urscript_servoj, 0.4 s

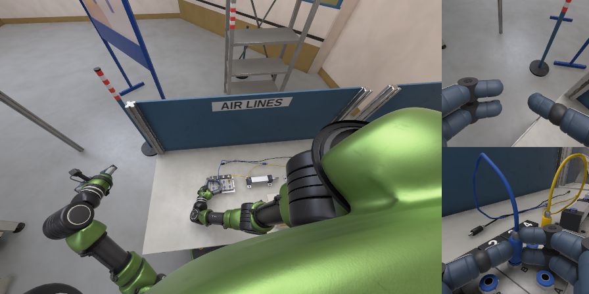R joints -54 2 49 -88 -82 -145, 396 -164 63, 33 -94 -6, -93 -34 11, 4, tips 0 -10 125, 12 12 131, -12 11 131. L joints 18 -11 144 36 -78 86, 506 310 400, 75 34 -57, 42 -91 1, 24, tips 0 21 129, 12 -20 130, -12 -20 130. Torso joints 816. Base. Camera 95 -29 949, 49 -24 -84, -44 -90 0
servoj([-0.9461, 0.0415, 0.8599, -1.5413, -1.4276, -2.5248]) # right
rq_move(246) # right
set_thumb([0.000, -0.010, 0.125]) # right
set_index([0.012, 0.012, 0.131]) # right
set_middle([-0.012, 0.011, 0.131]) # right
servoj([0.3215, -0.1946, 2.5145, 0.6234, -1.3543, 1.5009]) # left
rq_move(207) # left
set_thumb([0.000, 0.021, 0.129]) # left
set_index([0.012, -0.020, 0.130]) # left
set_middle([-0.012, -0.020, 0.130]) # left
set_torso([0.816])
set_base([0.000, 0.000, 0.0000])

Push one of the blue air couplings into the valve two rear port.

servoj([-1.0062, -0.0066, 1.1167, -1.4578, -1.4979, -2.6852]) # right
rq_move(205) # right
set_thumb([0.000, -0.022, 0.130]) # right
set_index([0.012, 0.020, 0.130]) # right
set_middle([-0.012, 0.020, 0.130]) # right
servoj([0.3209, -0.1958, 2.5165, 0.6228, -1.3542, 1.5012]) # left
rq_move(206) # left
